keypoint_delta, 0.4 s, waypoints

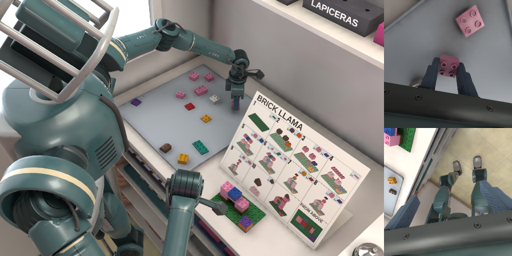R -29 905 586, -6 96 26, -8 26 -96, 110. L 163 1076 1201, 0 100 0, -7 0 -100, 30. Base. Camera 1120, -1 71 71, 100 1 0

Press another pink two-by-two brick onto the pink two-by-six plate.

R500500500 L437460454500500530499500471 B500500500
